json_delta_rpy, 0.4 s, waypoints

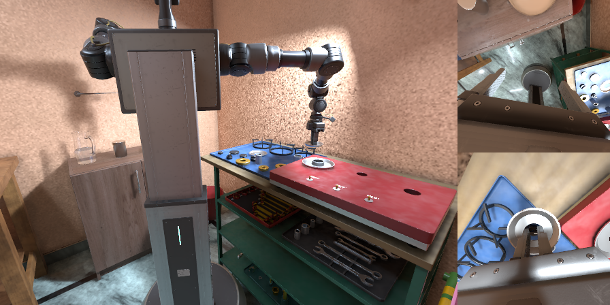R 255 -712 121, 0 0 -100, -100 2 0, 16. L 584 187 392, 0 0 -100, 0 -100 0, 110. Base. Camera -829 -118 436, 95 -10 -30, -11 -99 -2

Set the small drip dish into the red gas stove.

{"right": {"position": {"x": -0.7, "y": 0.1, "z": 0.3}, "rotation": {"roll": -0.1, "pitch": -0.1, "yaw": -0.5}, "grip": 0.18}, "left": {"position": {"x": -0.2, "y": 0.0, "z": 0.1}}, "base": {"forward": 0.0, "left": 0.0, "turn_left": -3.0}}
